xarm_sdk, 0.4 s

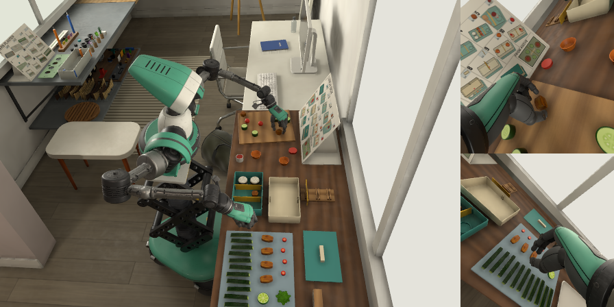R 371 -457 1056, 0 0 -100, 98 17 0, 13, tips 15 33 125, 24 61 125, 6 61 125, -10 40 66, -21 39 59. L 506 271 897, 3 -8 -100, -82 57 -7, 27, tips 15 -18 125, 15 -75 125, 7 -43 74, -10 -40 66, -21 -39 59. Base. Camera 475 -1284 2214, -11 72 -69, 99 9 -7
right.set_servo_cartesian([371.3, -456.6, 1056.3, -179.7, 0.2, 100.1])
right.set_gripper_position(112)
right.move_thumb(15.0, 33.2, 124.8)
right.move_index(23.6, 60.6, 125.5)
right.move_middle(6.2, 61.1, 125.3)
right.move_ring(-9.6, 40.3, 65.6)
right.move_little(-21.4, 39.4, 59.2)
left.set_servo_cartesian([506.4, 271.3, 897.3, -176.0, -3.1, -125.1])
left.set_gripper_position(235)
left.move_thumb(15.2, -17.8, 124.9)
left.move_index(15.2, -75.4, 125.0)
left.move_middle(6.5, -43.3, 74.2)
left.move_ring(-10.1, -39.9, 65.8)
left.move_little(-21.3, -39.2, 59.3)
base.move(0.0, 0.0, 0.0)

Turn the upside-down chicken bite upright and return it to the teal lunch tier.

right.set_servo_cartesian([371.4, -456.4, 1056.4, -179.7, 0.2, 100.1])
right.set_gripper_position(115)
right.move_thumb(15.0, 33.0, 124.9)
right.move_index(23.6, 60.5, 125.5)
right.move_ring(-9.6, 40.4, 65.3)
right.move_little(-21.2, 39.4, 59.3)
left.set_servo_cartesian([506.8, 272.6, 895.9, -176.9, -20.5, -124.0])
left.set_gripper_position(236)
left.move_thumb(15.2, -17.7, 124.9)
left.move_middle(5.8, -43.4, 73.5)
left.move_ring(-10.2, -39.8, 65.8)
left.move_little(-20.8, -39.3, 58.5)
base.move(0.1, -0.1, 0.0)
